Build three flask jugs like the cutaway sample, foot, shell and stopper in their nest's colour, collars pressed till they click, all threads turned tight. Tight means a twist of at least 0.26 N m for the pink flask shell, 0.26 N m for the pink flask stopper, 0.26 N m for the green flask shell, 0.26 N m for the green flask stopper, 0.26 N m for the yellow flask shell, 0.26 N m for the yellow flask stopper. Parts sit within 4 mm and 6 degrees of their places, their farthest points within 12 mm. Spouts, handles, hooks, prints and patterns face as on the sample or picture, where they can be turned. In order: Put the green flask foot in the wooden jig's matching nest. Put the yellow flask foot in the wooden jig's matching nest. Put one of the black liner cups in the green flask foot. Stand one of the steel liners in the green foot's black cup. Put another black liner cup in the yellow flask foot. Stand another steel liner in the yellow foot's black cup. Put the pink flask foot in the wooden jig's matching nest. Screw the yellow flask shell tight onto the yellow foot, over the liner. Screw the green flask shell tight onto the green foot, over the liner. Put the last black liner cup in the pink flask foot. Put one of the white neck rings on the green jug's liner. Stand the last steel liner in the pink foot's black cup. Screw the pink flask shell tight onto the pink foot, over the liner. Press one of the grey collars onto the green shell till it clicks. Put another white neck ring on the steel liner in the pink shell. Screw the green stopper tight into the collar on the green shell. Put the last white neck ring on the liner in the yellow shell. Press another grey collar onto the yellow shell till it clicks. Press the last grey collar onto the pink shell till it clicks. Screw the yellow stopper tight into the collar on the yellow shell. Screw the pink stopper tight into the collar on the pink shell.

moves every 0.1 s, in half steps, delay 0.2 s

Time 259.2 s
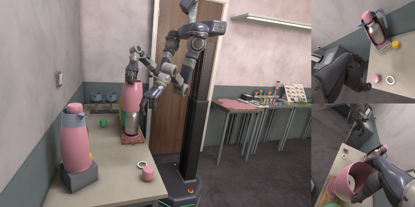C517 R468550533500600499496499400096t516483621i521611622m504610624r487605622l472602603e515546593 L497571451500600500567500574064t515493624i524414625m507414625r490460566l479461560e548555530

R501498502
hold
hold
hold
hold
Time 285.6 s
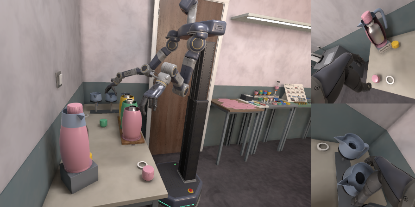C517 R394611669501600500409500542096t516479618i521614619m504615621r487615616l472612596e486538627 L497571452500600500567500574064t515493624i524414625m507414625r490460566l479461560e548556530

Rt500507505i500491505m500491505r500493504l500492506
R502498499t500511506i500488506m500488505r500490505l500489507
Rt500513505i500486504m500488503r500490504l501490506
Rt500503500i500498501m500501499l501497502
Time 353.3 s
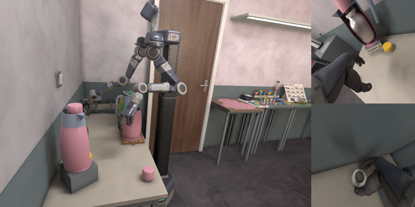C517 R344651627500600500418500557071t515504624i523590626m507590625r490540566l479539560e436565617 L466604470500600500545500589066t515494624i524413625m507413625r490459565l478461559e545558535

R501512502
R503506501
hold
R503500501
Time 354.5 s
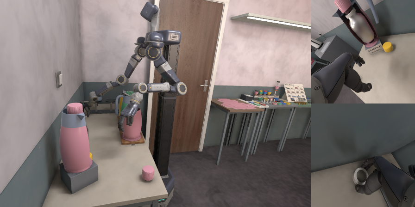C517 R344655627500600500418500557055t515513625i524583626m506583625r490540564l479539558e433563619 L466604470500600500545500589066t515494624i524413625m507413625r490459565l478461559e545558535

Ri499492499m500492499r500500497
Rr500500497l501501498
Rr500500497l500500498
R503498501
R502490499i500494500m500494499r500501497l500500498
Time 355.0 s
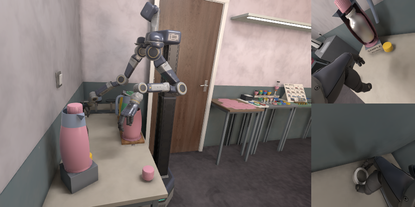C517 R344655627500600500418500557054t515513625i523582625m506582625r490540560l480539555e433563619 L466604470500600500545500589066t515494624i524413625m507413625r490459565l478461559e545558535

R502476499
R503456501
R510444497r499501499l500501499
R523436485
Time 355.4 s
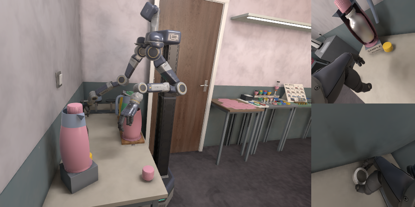C517 R344653627500600500418500557054t515513625i524582625m507582625r490541557l479539552e435564618 L466604470500600500545500589066t515494624i524413625m507413625r490459565l478461559e545558535

R539434471
R548432464r500502499l500501499
R553432459
R554432458
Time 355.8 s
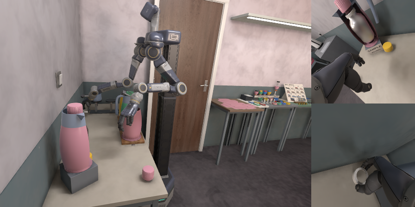C517 R349640623500600500417500556054t515513625i524582625m507582625r490542556l479540552e447569615 L466604470500600500545500589066t515494624i524413625m507413625r490459565l478461559e545558535

R553434459500500500500
R549438461
R543444467
R530460476
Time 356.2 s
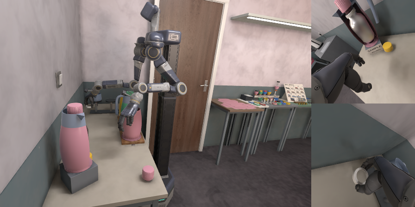C517 R360625614500600500417500556054t515513625i524582625m507582625r490543556l478541551e459572618 L466604470500600500545500589066t515494624i524413625m507413625r490459565l478461559e545558535

R520478486
R510490494
hold
hold
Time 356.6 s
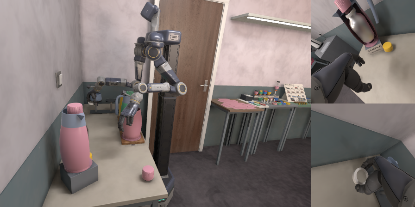C517 R367616608500600500417500556054t515513625i524582625m507582625r490543556l478541551e463573621 L466604470500600500545500589066t515494624i524413625m507413625r490459565l478461559e545558535

R501498502
R501498502
hold
B499500500
B493497500
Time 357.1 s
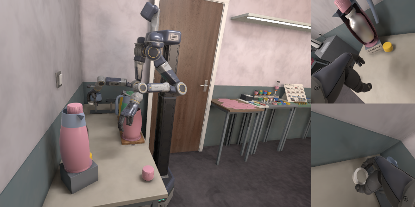C517 R367615607500600500417500556054t515513625i524582625m507582625r490543556l478541551e463573620 L466604470500600500545500589066t515494624i524413625m507413625r490459565l478461559e545558535

B483493500
B471488500
B460484500
B452480500
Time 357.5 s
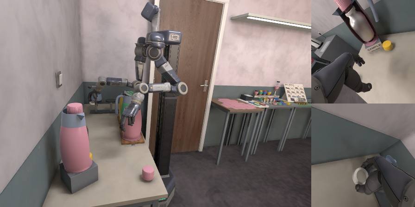C517 R371616610500600500417500556054t515513625i524582625m507582625r490543556l478541551e466573623 L469605472501600501545499589066t515494624i524413625m507413625r490459565l478461559e548558537

B446478499
B443477499
B443476500
B445477500
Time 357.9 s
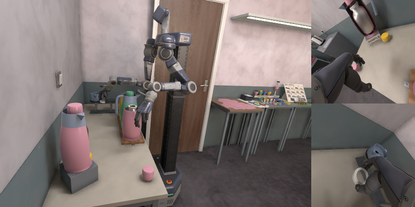C517 R391615626500600500418500557054t515513625i524582625m507582625r490543556l478541551e484573637 L489604488500600500545500589066t515494624i524413625m507413625r490459565l478461559e566557551

B449479500
B455482500
B464485500
B474489499
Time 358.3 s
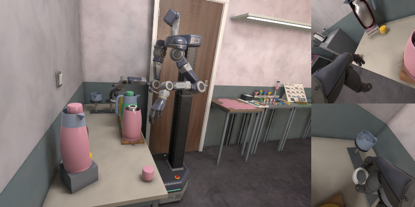C517 R411615641500600500418500557054t515513625i524582625m507582625r490543556l478541551e505573652 L509604504500600500545500589066t515494624i524413625m507413625r490459565l478461559e586558567

B485493500
hold
hold
hold
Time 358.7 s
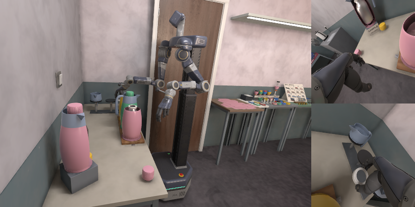C517 R420615649499600500418500557054t515513625i524582625m507582625r490543556l478541551e515573661 L518604511500600500545500589066t515494624i524413625m507413625r490459565l478461559e596558575

hold
hold
hold
hold
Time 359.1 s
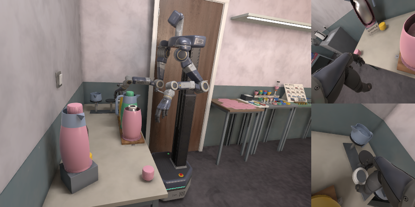C517 R419616647500600500418500557054t515513625i524582625m507582625r490543556l478541551e515573661 L517604510501600500545499589066t515494624i524413625m507413625r490459565l478461559e596558575

hold
hold
hold
R503488498500496500500
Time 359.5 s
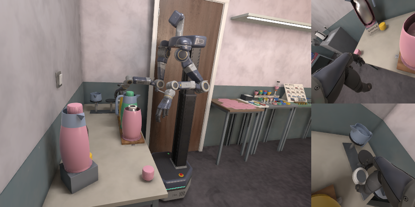C517 R419615648500600500418500557054t515513625i524582625m507582625r490543556l478541551e515573661 L517604510500600500545500589066t515494624i524413625m507413625r490459565l478461559e596558575

R509474495500490500500
R513456490500480500500
R515440487500472500500
R518430483500468500500
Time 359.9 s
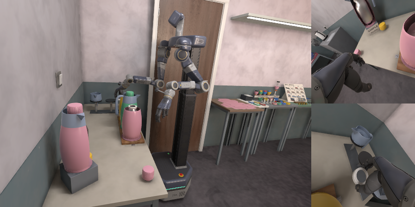C517 R420612647500600500415500552054t515513625i524582625m507582625r490543556l478541551e516573661 L517604510500600500545500589066t515494624i524413625m507413625r490459565l478461559e596558575

R520426482500466500500
R519424480500464500500
R520428479499464498500
R526438474499466498500
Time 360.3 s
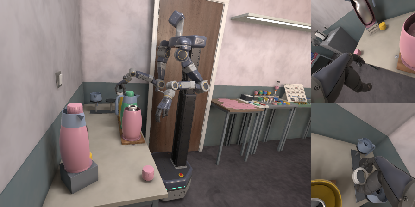C517 R424596643500600500404500529054t515513625i524582625m507582625r490543556l478541551e517574664 L517604510500600500545500589066t515494624i524413625m507413625r490459565l478461559e596558575

R531448469500466500500
R536460462498466501500
R542474456498466501500
R549486449500464500500
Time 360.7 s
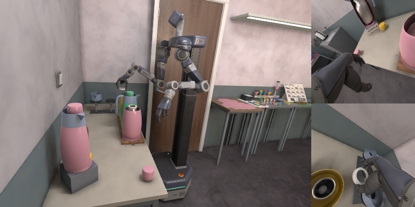C517 R429583636500600500400500503054t515513625i524582625m507582625r490543556l478541551e516574663 L517604510500600500545500589066t515494624i524413625m507413625r490459565l478461559e596558575

R551494444499464498500
R549500445499468498500
R546502451500472500500
R529502470500482500500
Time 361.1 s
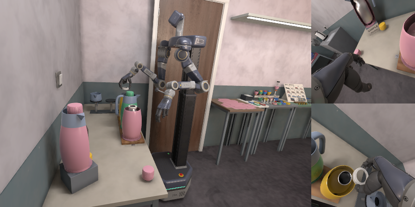C517 R440581624500600500403500476054t515513625i524582625m507582625r490543556l478541551e518574665 L517604510500600500545500589066t515494624i524413625m507413625r490459565l478461559e596558575

hold
R501500502
hold
hold
R501506502
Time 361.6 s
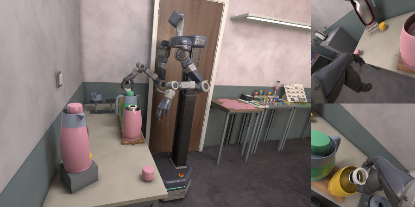C517 R444581618500600500406500465054t515513625i524582625m507582625r490543556l478541551e519574667 L517604510500600500545500589066t515494624i524413625m507413625r490459565l478461559e596558575

R502514499
R502526499
R501532497
R501532497
R502530499
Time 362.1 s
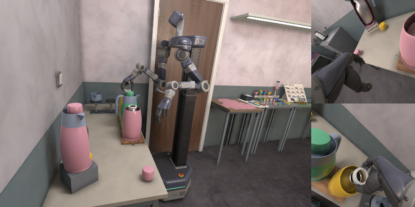C517 R444584618500600500406500466054t515513625i524582625m507582625r490543556l478541551e520574669 L517604510500600500545500589066t515494624i524413625m507413625r490459565l478461559e596558575

R500526500
R501520502
R501514502
R503508501
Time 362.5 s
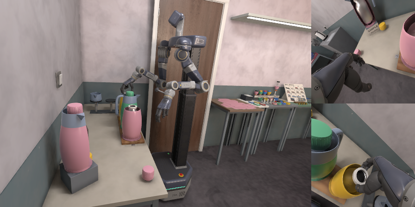C517 R444591617500600500406500466054t515513625i524582625m507582625r490543556l478541551e522575672 L517604510500600500545500589066t515494624i524413625m507413625r490459565l478461559e596558575

Rt502512499i498494500l500501500
hold
R501500502
hold
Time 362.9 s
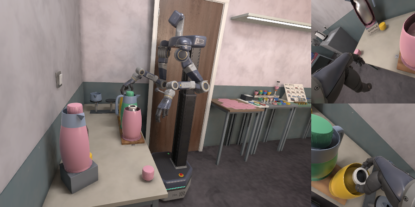C517 R444593617500600500406500466054t516513625i524582625m507582625r490543556l478541551e523575673 L517604510500600500545500589066t515494624i524413625m507413625r490459565l478461559e596558575

hold
Rt500512498i500493499
R504500503
hold
R503498501t499509499i500495500m500496500
R503498501t500503500i500499500m500499500
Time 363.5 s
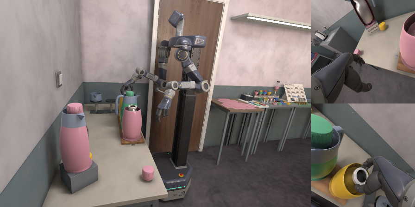C517 R444593617500600500406500466054t516513624i523582625m506582625r490543556l478542551e523575673 L517604510500600500545500589066t515494624i524413625m507413625r490459565l478461559e596558575

Rt500499500i500501500m500501500
Rt501498500i500502500m500502500
Rt501497500i500503500m500503500
Rt501496500i499504500m500504500
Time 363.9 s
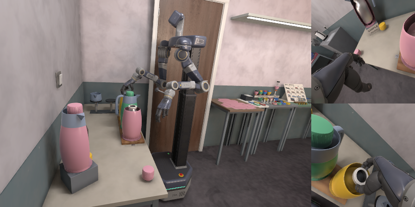C517 R445593617500600500406500466056t516512624i524583625m506583625r490543556l478542551e523575673 L517604510500600500545500589066t515494624i524413625m507413625r490459565l478461559e596558575

Rt499495500i500503500r500498504l501498504
Ri500502500r500499503l500499503
Rr500498507l501498506
Rr500499504l500499503
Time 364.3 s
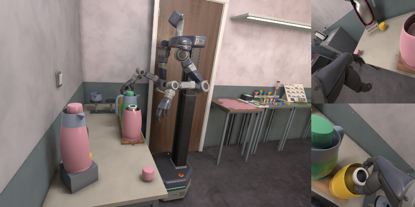C517 R445593617500600500406500466064t517508624i523587625m507587625r490543557l478541552e523575673 L517604510500600500545500589066t515494624i524413625m507413625r490459565l478461559e596558575

Rr500500504l500500503
Rr500500502l500500502
Rr500500502
Rr500500502
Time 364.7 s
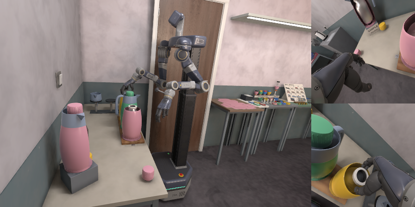C517 R445593617500600500406500466067t516506624i523588625m507587625r490541563l478540557e523575673 L517604510500600500545500589066t515494624i524413625m507413625r490459565l478461559e596558575

R501496502r500500502l501500501
R499492503r500499501
R499486503r500499501
R499474503
R501464502
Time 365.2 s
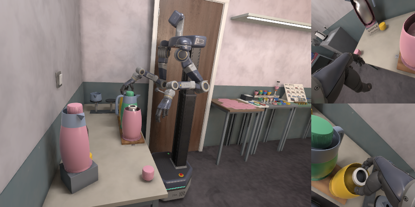C517 R444593617500600500406500466067t516506624i523588625m507587625r490541566l479539559e523575673 L517604510500600500545500589066t515494624i524413625m507413625r490459565l478461559e596558575

R501468502
R501480502
R501490502
R501494502
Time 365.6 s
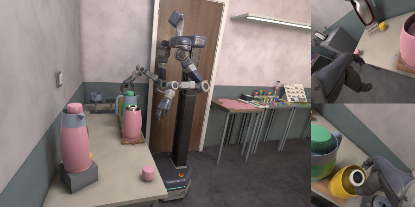C517 R444586617500600500406500466067t516506624i523588625m507587625r490540566l479540559e521574669 L517604510500600500545500589066t515494624i524413625m507413625r490459565l478461559e596558575

hold
hold
hold
Rt499499500i500503500m500501500
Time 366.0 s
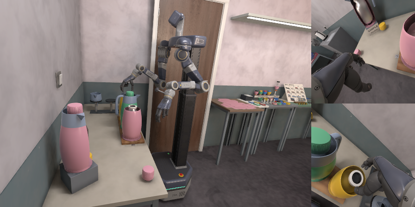C517 R444585617500600500406500466067t516506624i523588625m507587625r490540566l479540559e520574669 L517604510500600500545500589066t515494624i524413625m507413625r490459565l478461559e596558575

Rt499489500i500514497m500508499r500499505l500499502
Rt499475495i499528490m499518496r498509529l500500517
Rt500466487i498531487m498534488r496545547l497519540
Rt500470484i498527486m498532486r496580534l492561538
Rt499483487i499516490r498575510l488582507
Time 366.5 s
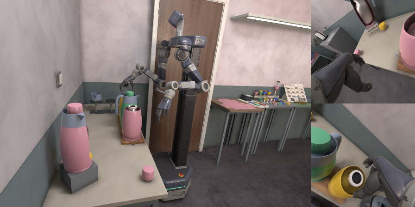C517 R444585617500600500406500466096t515488622i523609619m506601623r490543586l479538571e520574669 L517604510500600500545500589066t515494624i524413625m507413625r490459565l478461559e596558575

Rt500493492m499510493r502541493l493563484
Rr502516492l499528480
Rr501509494l501508491
R498500517500504500500t500506506i500490508m500491508r500494506l503493508
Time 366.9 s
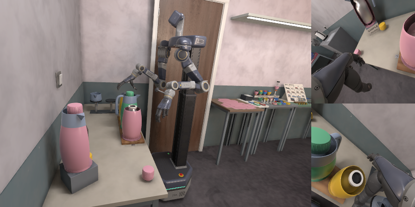C517 R444585617500600500406500466096t515464607i522630607m504629609r487623609l468620589e520574669 L517604510500600500545500589066t515494624i524413625m507413625r490459565l478461559e596558575

R492502543500514500500t500512510i500487510m500489510r500491509l503492509
R487506567500524500500i500487510m500488510r500489509l502491509
R483514583500530500500t500509506i500495504m500494504l501495504
R479520592498532501500i500496502m500496502r500497502
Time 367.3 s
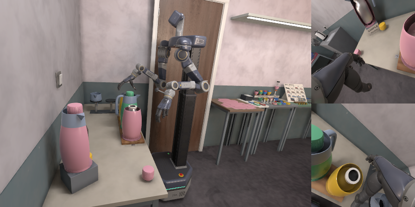C517 R443586623500600500404500472096t515472614i522620615m504621617r487620614l472616593e521574670 L517604510500600500545500589066t515494624i524413625m507413625r490459565l478461559e596558575

R479524594498534501500t500499500l500499501
R481524593500534500500t500497498i500496502m500497501
R479522592502534499500i500500501m500499501
R479522592502534499500t500503501
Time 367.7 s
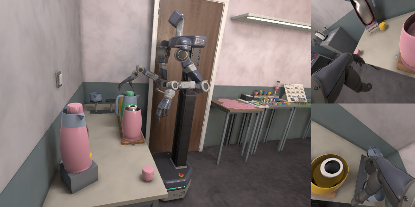C517 R438590643500600499400500497096t515477617i521614619m504616620r488616617l472613596e526574676 L517604510500600500545500589066t515494624i524413625m507413625r490459565l478461559e596558575

R480524591501532502500i500500499m500499500
R480524591501532502500t500501501i499500500m500500499
R480522591500534500500t500501501m499500500
R482524579500528500500t500503501i500498501m500499500
